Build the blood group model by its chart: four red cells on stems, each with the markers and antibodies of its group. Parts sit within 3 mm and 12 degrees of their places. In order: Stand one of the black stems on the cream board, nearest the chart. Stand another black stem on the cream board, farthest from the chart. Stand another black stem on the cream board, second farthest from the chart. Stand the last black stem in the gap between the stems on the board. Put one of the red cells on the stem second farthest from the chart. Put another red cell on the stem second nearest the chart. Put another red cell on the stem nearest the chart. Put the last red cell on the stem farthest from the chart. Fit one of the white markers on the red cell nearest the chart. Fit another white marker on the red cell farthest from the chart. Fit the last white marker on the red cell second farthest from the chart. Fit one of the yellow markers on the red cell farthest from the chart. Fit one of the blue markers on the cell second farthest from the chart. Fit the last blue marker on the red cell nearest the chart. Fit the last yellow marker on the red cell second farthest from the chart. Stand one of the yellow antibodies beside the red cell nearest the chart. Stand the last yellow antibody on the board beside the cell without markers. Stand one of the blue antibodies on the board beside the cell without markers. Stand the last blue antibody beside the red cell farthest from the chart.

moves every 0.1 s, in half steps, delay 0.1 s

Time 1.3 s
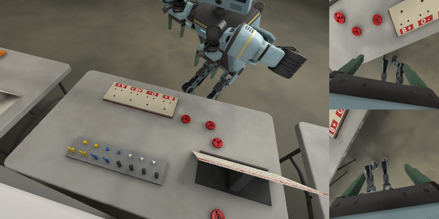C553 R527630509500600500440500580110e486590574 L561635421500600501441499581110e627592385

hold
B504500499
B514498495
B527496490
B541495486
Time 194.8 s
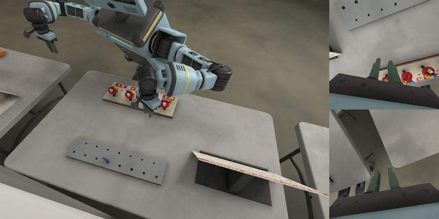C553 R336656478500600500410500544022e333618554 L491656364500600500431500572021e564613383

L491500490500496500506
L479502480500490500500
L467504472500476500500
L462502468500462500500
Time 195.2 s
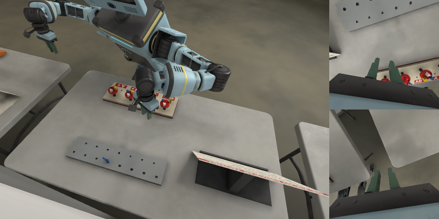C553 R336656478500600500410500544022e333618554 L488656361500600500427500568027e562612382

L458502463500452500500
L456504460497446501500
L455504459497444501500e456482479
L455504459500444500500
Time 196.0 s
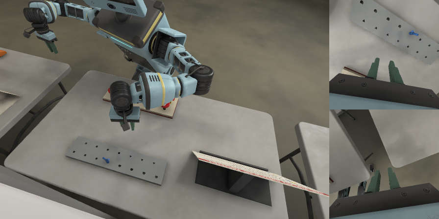C553 R336656478500600500410500544022e333619554 L468659343500600500401500489027e539607371

L455516459497444501500
L456516462499446502500
L458520463499444502500e449498489
L458522461497444501500e444498490
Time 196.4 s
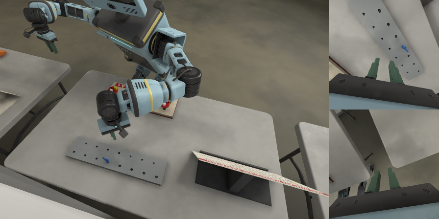C553 R336656478500600500410500544022e333619554 L459662335500600500411500454027e530607368

L458526461497444501500e444502492
L458528463497444501500e442512491
L460528463497444501500e441516493
L461532466499446502500e441516495
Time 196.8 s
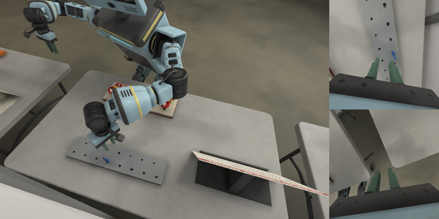C553 R336656478500600500410500544022e333618554 L450667327500600500439500421027e517608366

L464538469500450500500e441520499
L469536473498458499500e451518502
L479534480497474501500
L489530490497488501500
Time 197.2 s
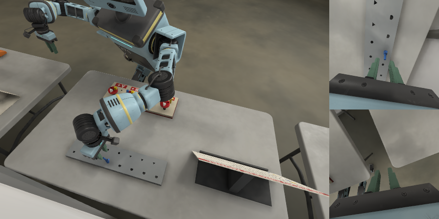C553 R336656478500600500410500544022e333618554 L442676320500600500471500404027e503613366

L497518495
hold
hold
hold
hold
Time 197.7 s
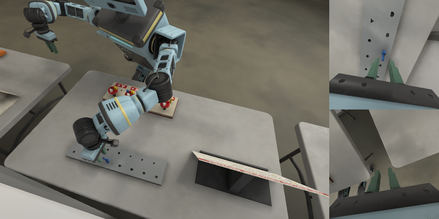C553 R336656478500600500410500544022e333618554 L442679320500600499472499404027e502614366

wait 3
L510508501502500501500
L519520500502498501500
L517538499502498501500
L508550501
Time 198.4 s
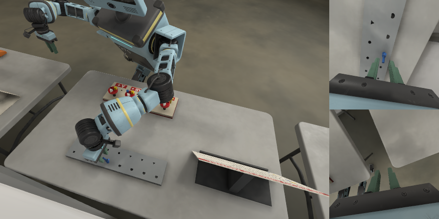C553 R336656478500600500410500544022e333618554 L444681320500600500473500404027e504615366

L502550501
L500538500
L500524500
L500510500500500500473
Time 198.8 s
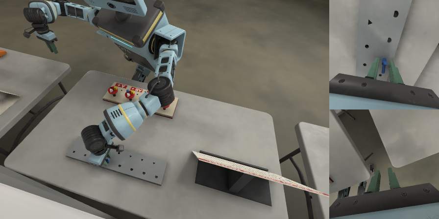C553 R336656478500600500410500544022e333618554 L445691320500600501473500404027e504620365

hold
hold
hold
L500498500
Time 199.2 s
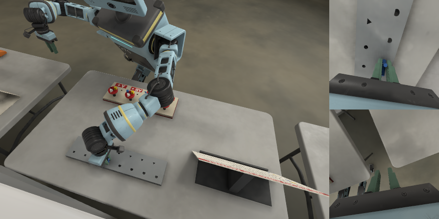C553 R336656478500600500410500544022e333618554 L445692320500600501473500404012e504620365

L500482500
L501464504
L498460531
L492466561
